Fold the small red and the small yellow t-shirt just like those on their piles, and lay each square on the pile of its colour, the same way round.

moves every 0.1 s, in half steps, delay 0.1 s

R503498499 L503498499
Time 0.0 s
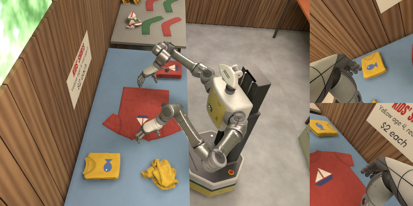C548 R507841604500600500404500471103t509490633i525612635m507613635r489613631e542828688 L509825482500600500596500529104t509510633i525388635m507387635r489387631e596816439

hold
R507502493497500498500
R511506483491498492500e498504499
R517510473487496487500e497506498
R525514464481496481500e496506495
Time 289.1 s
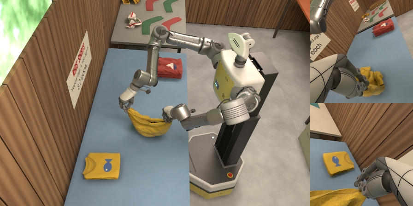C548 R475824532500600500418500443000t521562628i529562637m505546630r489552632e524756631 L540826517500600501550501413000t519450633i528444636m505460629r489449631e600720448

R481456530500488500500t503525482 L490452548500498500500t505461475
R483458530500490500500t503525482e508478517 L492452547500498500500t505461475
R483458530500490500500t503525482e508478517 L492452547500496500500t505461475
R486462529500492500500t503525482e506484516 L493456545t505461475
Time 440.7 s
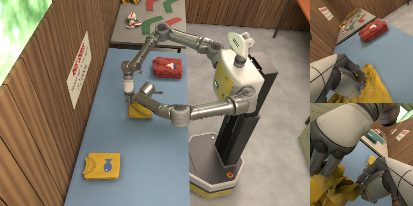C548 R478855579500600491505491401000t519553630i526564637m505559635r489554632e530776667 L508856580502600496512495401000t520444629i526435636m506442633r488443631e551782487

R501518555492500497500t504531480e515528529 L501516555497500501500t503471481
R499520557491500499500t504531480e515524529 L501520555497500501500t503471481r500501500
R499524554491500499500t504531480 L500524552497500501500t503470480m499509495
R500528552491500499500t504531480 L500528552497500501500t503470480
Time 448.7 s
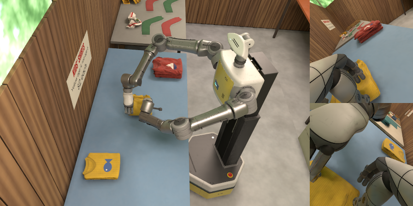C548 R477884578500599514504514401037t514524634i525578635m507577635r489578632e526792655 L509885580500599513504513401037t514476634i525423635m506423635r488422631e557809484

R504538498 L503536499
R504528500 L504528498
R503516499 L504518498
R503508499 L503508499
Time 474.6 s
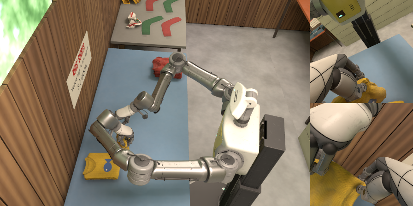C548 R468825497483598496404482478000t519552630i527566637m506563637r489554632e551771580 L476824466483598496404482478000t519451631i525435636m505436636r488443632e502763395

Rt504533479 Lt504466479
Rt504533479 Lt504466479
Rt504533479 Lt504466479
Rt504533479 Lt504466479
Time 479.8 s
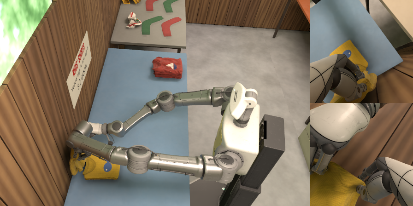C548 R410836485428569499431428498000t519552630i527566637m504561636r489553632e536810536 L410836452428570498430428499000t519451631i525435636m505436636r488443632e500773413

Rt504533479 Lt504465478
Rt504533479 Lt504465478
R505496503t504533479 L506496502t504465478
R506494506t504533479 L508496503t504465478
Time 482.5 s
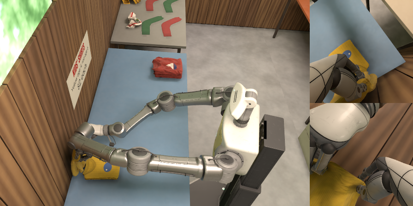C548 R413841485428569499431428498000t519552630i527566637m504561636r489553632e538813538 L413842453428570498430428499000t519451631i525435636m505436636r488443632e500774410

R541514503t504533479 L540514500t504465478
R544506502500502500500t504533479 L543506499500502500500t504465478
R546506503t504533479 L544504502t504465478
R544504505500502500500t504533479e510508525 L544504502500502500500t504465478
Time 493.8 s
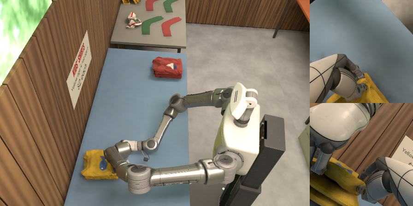C548 R461881487432573500427432500000t519552630i527566637m504561636r489553632e559839559 L461880454432573500427432500000t519451631i525435636m505436636r488443632e501779392

R516502501t504533479 L516504501t504465478
R514504500t504533479 L516504501t504465478
R512502500t504533479 L512502500t504465478
R507500500t504533479 L507502500t504465478
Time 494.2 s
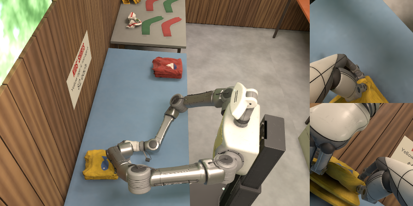C548 R464881486432573500427432500000t519552630i527566637m504561636r489553632e560840559 L463881454431573500427431500000t519451631i525436636m505436636r488443632e501779392

R504500500t504533479 Lt504465478
Rt504533479 L503500499501500498500t504465478
Rt504533479 Lt504465478
R502498501t504533479 Lt504465478
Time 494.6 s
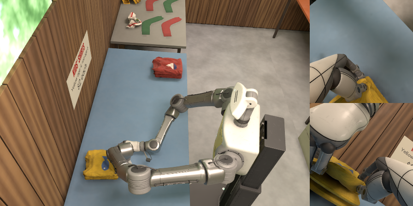C548 R464882486432573500427432500000t519552630i527566637m504561636r489553632e561840559 L464882454432573501427432500000t519451631i525436636m505436636r488443632e501779392

Rt504532480 Lt504466479
R502496501t502522488i494475489m502490494r500504500 L503496499t502476487i497522491m501511495r500498499
R502492501t499505499i496485495m502495497r500506500 L503492499t500494497i499511496m501506497r501496499
R503488502t497487504i498497498m502503499r500509500 L503488502t498512503i500499499m501498499r501491499
R504488500i501493498m501500499r500505500 L504488500t498511503i499502499m500502499r500496500
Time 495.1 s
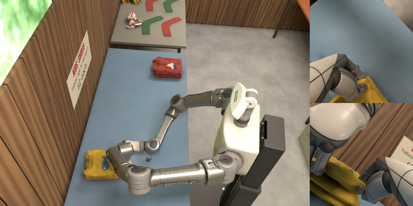C548 R464881487432573501427432500000t518548632i525566637m506562636r489559632e561840560 L464881454432573501427432500002t518455632i525437635m506435636r489438631e501778391

R509488501t497485503i500497498m501503499r500506500 L509488501t498513503i499497500m500498499r500495500
R514488500t498486501i500503499m501507500r500507500e498494506 L514490500t498514501i500494500m500495500r500494500
R522488500t498485500i500509499m500510500r500510500e501494510 L522488500i500490500m500491500r500491500
R531484500t499492499i500510500m500509500r500510500e506496513 L531482500t499506499m500492500r500492500
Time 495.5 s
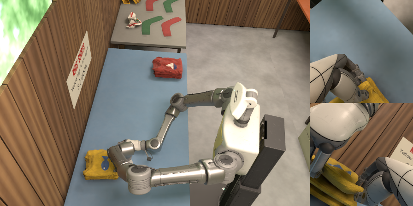C548 R467878486432573500427432500022t515529635i525566635m507568635r489568632e561839562 L467879454432573501427432500024t515471635i525431635m506431635r489430631e502776390

R539478501499500497500t500498499 L539476501
R544474502 L546472503499500497500
R548468502499500494500 L548468502500500493500
R547464501500500493500e505488522 L547464501499498490500
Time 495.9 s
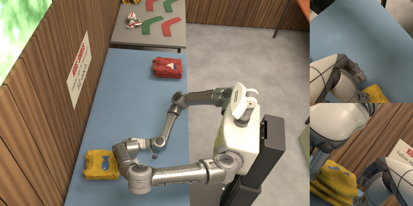C548 R476873487434575500425434500030t515527634i525573635m507573635r489574632e564839566 L476873454434575501425434500030t515473634i525427635m506426635r489425631e502771388

R534472503502500494500 L534472495499498490500
R520482506500500496500 L518480490499496490500
R516484508500498496500 L515480481500492488500
R521480511502498494500 L520474477501488484500
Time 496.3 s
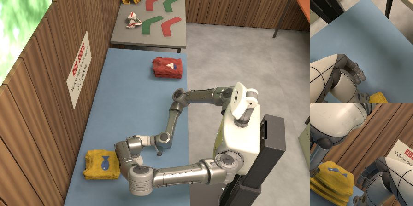C548 R482868488437578500422437500030t515527634i525573635m507574635r489574632e565836570 L481868451440580498420440497030t515473634i525427635m506426635r489425631e504768385

R528474516500500493500 L525468471501486479500
R531470518499500490500 L527464465502482478500
R530472517499498490500e502474527 L526464462502478478500
R524474515501498491500 L523466465502478478500
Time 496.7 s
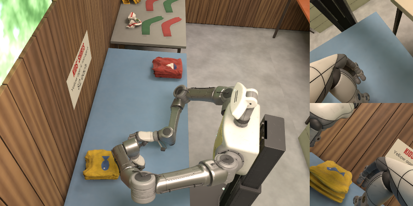C548 R488863492442582499418442499030t515527634i525573635m507574635r489574632e566832576 L488861444454589493413454485030t515473634i525426635m506426635r489425631e507767375

R519476515501500491500 L520468465505478477500
R517476514501500491500 L519470467506476480500
R517478511499500490500 L518472469506474480500
R516480512499500490500 L514474471506472480500
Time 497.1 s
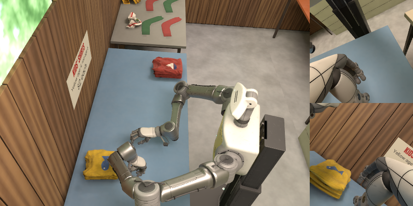C548 R492858494448586499414448499030t515527634i525573635m507574635r489574632e567828580 L492854437471595490411469467030t515473634i525426635m506426635r489425631e511766365

R514482511501500491500 L513478473506472483500
R511484509501500491500 L512480474507474485500
R506486509502500494500 L508484479508476488500
R506488506500500496500 L506488483506480490500e515498476
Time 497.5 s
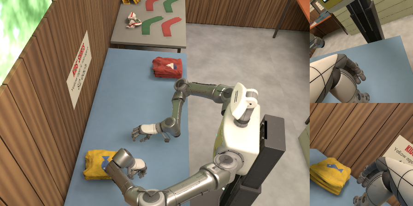C548 R494855496454589499411454498030t515527634i525573635m507574635r489574632e566825582 L495850431484598491416482448030t515473634i525426635m506426635r489425631e516767356

R504492505500502496500 L505490489504484493500
R502494504 L504492493502488497500
hold
hold
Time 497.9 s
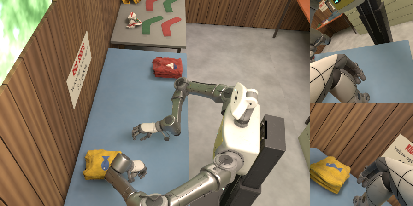C548 R494854497456590500410456499030t515527634i525573635m507574635r489574632e566824582 L495849429489599492421486441030t515473634i525426635m506426635r489425631e519766353

L503498502500500500500
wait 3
Rt500503500i500505501m500501501
Rt502515500i502526501m500515504r500506501 L502498501
Rt508543492i503552491m500543503r498529502
Rt513565476i503567476m499575486r496551496
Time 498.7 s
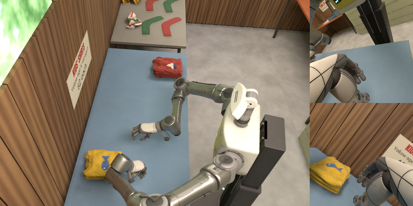C548 R494854497456590500410456499034t516535634i526588637m507582638r489578632e566824582 L495849429489599492421486441030t515473634i525426635m506426635r489425631e519766353

Rt513562468i502552473m498572475r493570476
Rt508536476m498544477r494550476
Rt503513489i500511489m499516487
Rt502506493i500506493m500507492r499509491
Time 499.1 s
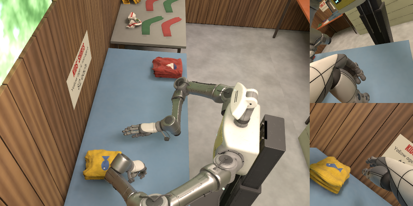C548 R494854497456590500410456499038t529600606i529650610m505659617r482649613e566824582 L495849429489599492421486441030t515473634i525426635m506426635r489425631e519766353

Rm500506494r500506494
R498500499498500499500t501504496
R490502496r500502498
R481506493498498499500e488492492
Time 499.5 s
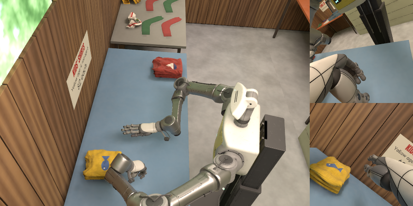C548 R494854497456590499410456499040t530604601i529654604m505666610r481657605e565824582 L495849429489599492421486441030t515473634i525426635m506426635r489425631e519766353

R471510489497498498500
R465514485497498498500
R459518483495498497500
R454518480495498497500
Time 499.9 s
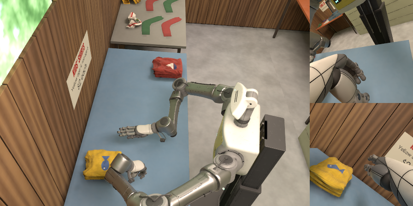C548 R488857494458591497409458498039t530605601i529655604m505666610r481656605e563823579 L495849429489599492421486441030t515473634i525426635m506426635r489425631e519766353

R452520479495498497500e477502473
R454522480495498497500e478502472
R452522482494498498500e481504471
R452522482494498498500
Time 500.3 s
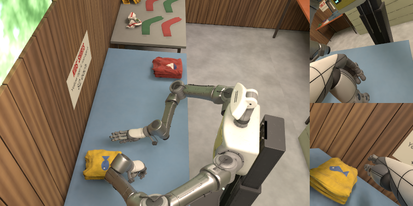C548 R475863488461592493408461498039t530605601i529655604m505666610r481656605e557824572 L495849429489599492421486441030t515473634i525426635m506426635r489425631e519766353

R455524481
R455524481496498500500
R455524481494498498500
R454526483494498498500
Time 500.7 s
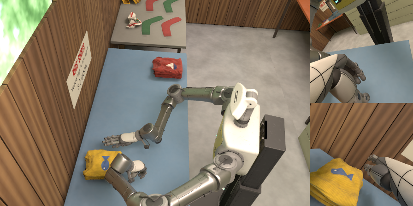C548 R465869484463592489407463498039t530605601i529655604m505666610r481656605e553826564 L495849429489599492421486441030t515473634i525426635m506426635r489425631e519766353

R454526483494498498500e483506460
R454528483494498498500e481504459
R456528484496498500500
R462528485496500500500
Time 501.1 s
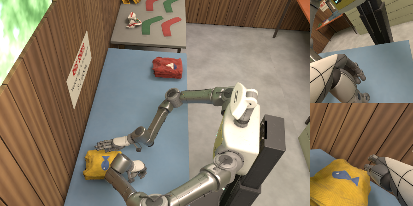C548 R454876479466593485406465498039t530605601i529655604m505666610r481657605e550827556 L495849429489599492421486441030t515473634i525426635m506426635r489425631e519766353

R468524487496500500500
R475520491496498500500
R481514493
R490508496
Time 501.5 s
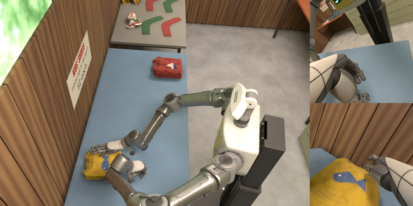C548 R447881476467593482406466498039t530605601i529655604m505666610r481657605e548829549 L495849429489599492421486441030t515473634i525426635m506426635r489425631e519766353

R498502499
hold
hold
hold
R502502501
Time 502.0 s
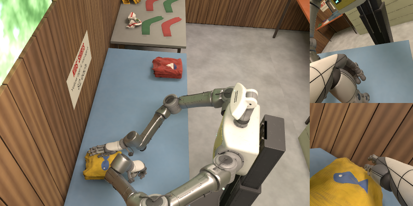C548 R446882476467593482406466498039t530605601i529655604m505666610r481657605e548830548 L495849429489599492421486441030t515473634i525426635m506426635r489425631e519766353

R502506501
R502508501
R503510502
R504510500
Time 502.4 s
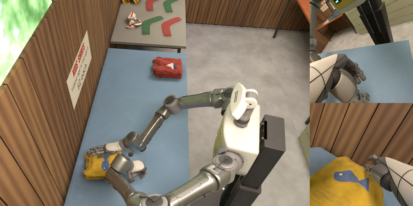C548 R446884476467593482406466498039t530605601i529655604m505666610r481657605e549831547 L495849429489599492421486441030t515473634i525426635m506426635r489425631e519766353

R503508499
R502508501
R502508501
R502508501
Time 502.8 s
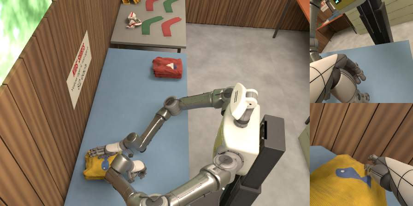C548 R446886476467593482406466498039t530605601i529655604m505666610r481657605e549833547 L495849429489599492421486441030t515473634i525426635m506426635r489425631e519766353

R503508502
R503510502
R503510502
R502508501e498498492
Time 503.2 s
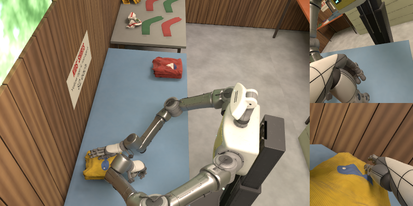C548 R446889476467593482406466498039t530605601i529655604m505666610r481657605e550834545 L495849429489599492421486441030t515473634i525426635m506426635r489425631e519766353

R502508501
R502508501
R504510500
R504508500
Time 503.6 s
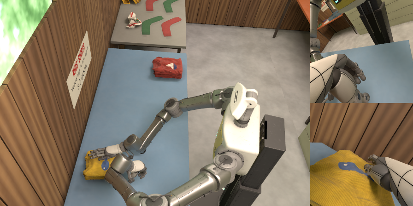C548 R446891476467593482406466498039t530605601i529655604m505666610r481657605e550835544 L495849429489599492421486441030t515473634i525426635m506426635r489425631e519766353

R502508501
R502510501
R503510502
R503510502
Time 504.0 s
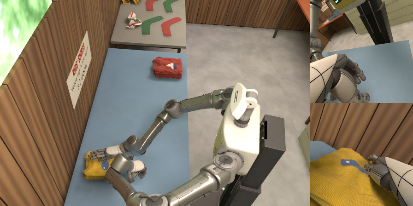C548 R446894476467593482406466498038t531606600i529655604m505666610r481657605e551836543 L495849429489599492421486441030t515473634i525426635m506426635r489425631e519766353

R503510502
R502512501t499497503
R502514501
R502514501t499495506r499499501
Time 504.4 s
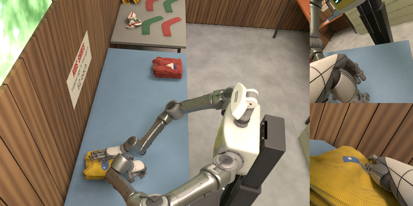C548 R446895476466592482406465498036t531608597i529655604m505666610r481657604e552838542 L495849429489599492421486441030t515473634i525426635m506426635r489425631e518766353

R502514501t498493508r499498501
R502518501t498492510r499498502
R502498501500500500500t497490512
R502494501499500497500t497490513
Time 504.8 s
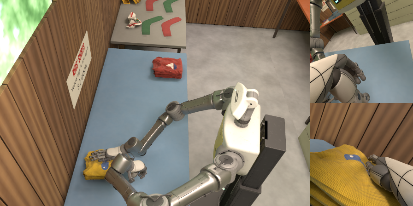C548 R446897476465592482407464498034t532610594i529655604m505666610r481658604e553839542 L496849429489599492421486441030t515473634i525426635m506426635r489425631e518766353

Rt497490513r499498502
Rt497490512
R503506502t497489512
Rt497489512
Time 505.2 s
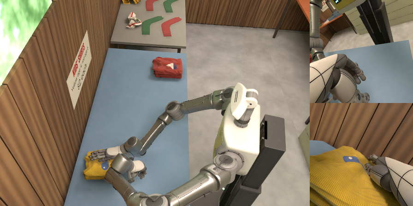C548 R446895476465592481407464498037t531607598i529655604m505666610r480655606e552839542 L495849429489599492421486441030t515473634i525426635m506426635r489425631e518766353

Rt497488513
hold
R503502502500502496500t497488513
R503494502t497487513r500501500
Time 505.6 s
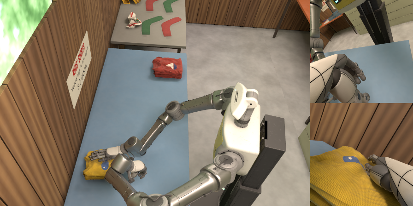C548 R446895476465592481407464498038t531606599i529655604m505666610r480655606e552839542 L495849429489599492421486441030t515473634i525426635m506426635r489425631e518766353

R502484501502500494500t497487513
R502470501
R503456502r501501499
R503444502501502498500t498493507r500502497e481460519
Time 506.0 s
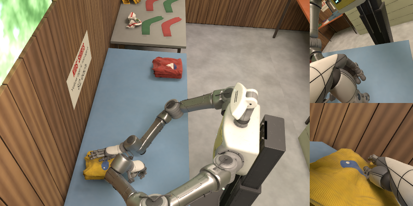C548 R446890476467593482406467499047t528596609i529655604m505666610r480657606e550834545 L495849429489599492421486441030t515473634i525426635m506426635r489425631e518766353

R507438504502502497500t500499501e480456520
R519442512504500498500t502507494r500501498e489466529
R532450513503500499500t502509491r500501498e497476534
R542458520504502500500t502508493r500501498e504480538
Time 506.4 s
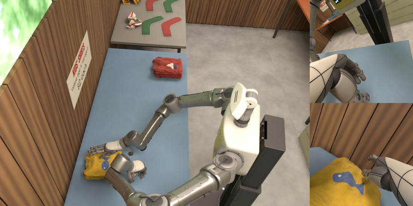C548 R447880477468593484405468499050t528594611i529655604m505666610r481656606e548828550 L495849429489599492421486441030t515473634i525426635m506426635r489425631e519766353

R548464521506502499500t502506493r500502497
R551470521506500499500
R553474522506500499500r500503497
R554476520504502500500
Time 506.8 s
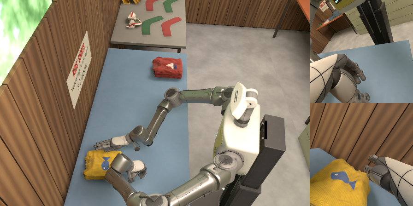C548 R458871482468594488405468499040t530604601i529655604m505666610r481654608e551824562 L495849429489599492421486441030t515473634i525426635m506426635r489425631e519766353

R555476521504502500500r500503496e512488534
R556478519506502499500r500502497
R558480518506502499500r500500499
R558482518507502500500r500499501
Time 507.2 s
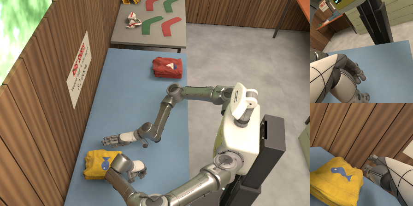C548 R470866486467594492405467499040t530604601i529655604m505666610r481658604e555823569 L495849429489599492421486441030t515473634i525426635m506426635r489425631e519766353

R559484516508502498500
R560486514507502497500e512492522
R556486512506502499500e510492521
R549490512506502499500
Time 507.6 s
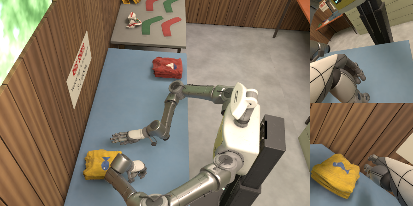C548 R481863489468595496405468499040t530604601i529655604m505666610r481656605e557822573 L495849429489599492421486441030t515473634i525426635m506426635r489425631e519766353

R541494510506500499500
R531496508
R520496506
R511498502
